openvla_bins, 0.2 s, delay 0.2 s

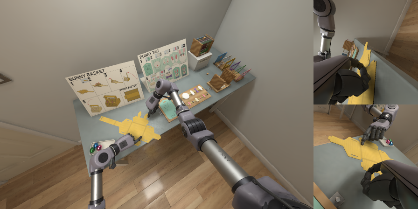R -21 45 788, 4 46 89, -74 61 -28, 0, tips 33 78 95, 26 110 121, 5 40 64, -11 37 59, -27 36 55. L -169 231 703, 0 -4 100, -93 36 1, 0, tips 33 -78 95, 26 -110 121, 5 -40 64, -11 -37 59, -27 -36 55. Base. Camera 728, 0 -49 -87

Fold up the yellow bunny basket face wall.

126 133 126 128 128 128 0 128 128 128 128 128 128 128 128 128 128 128 128 128 128 128 128 128 128 128 128 128 0 128 128 128 128 128 128 128 128 128 128 128 128 128 128 128 128 128 128
